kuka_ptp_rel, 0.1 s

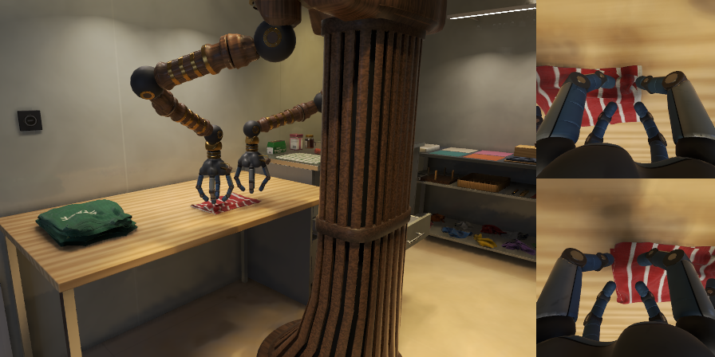R joints 40 66 -114 106 59 -76 31, 551 -94 870, 0 1 -100, 72 70 1, 64, tips 0 -42 179, 41 0 179, 0 41 179, -41 0 179. L joints 36 77 -124 106 66 -62 31, 558 123 863, 0 0 -100, -67 74 0, 57, tips 0 38 179, 38 0 179, 0 -38 179, -38 0 179. Torso joints 496. Base. Camera -743 1118 1319, 68 -70 -22, -71 -70 0

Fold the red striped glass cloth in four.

R: PTP_REL {A1 0.42, A2 -0.13, A3 0.49, A4 1.01, A5 0.09, A6 -0.64, A7 1.86}
R: GRIP(66.6)
L: PTP_REL {A1 -0.16, A2 0.74, A3 0.21, A4 -0.29, A5 1.02, A6 0.28, A7 -3.58}
L: GRIP(57.6)
